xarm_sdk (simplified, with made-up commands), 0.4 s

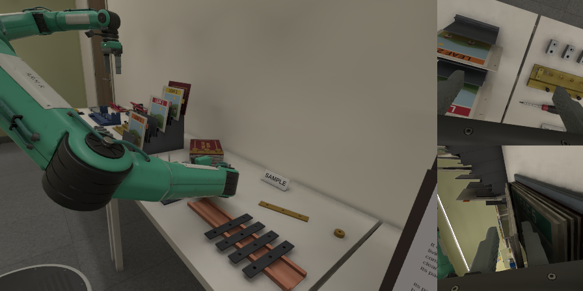R 557 -339 60, 10 98 -19, -3 -19 -98, 29. L 543 197 363, 0 0 -100, 0 100 0, 110. Base. Camera 97 -930 395, 69 66 -31, 70 -71 6
right.set_servo_cartesian([557.5, -338.7, 59.6, -100.8, 0.4, -5.9])
right.set_gripper_position(221)
left.set_servo_cartesian([543.3, 196.8, 363.4, 179.9, -0.1, -180.0])
left.set_gripper_position(850)
base.move(0.0, 0.0, 0.0)

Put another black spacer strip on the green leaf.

right.set_servo_cartesian([557.4, -338.6, 59.8, -100.9, 0.4, -5.9])
right.set_gripper_position(281)
left.set_servo_cartesian([543.2, 196.9, 363.4, 179.9, -0.1, -180.0])
base.move(0.1, 0.1, 0.0)
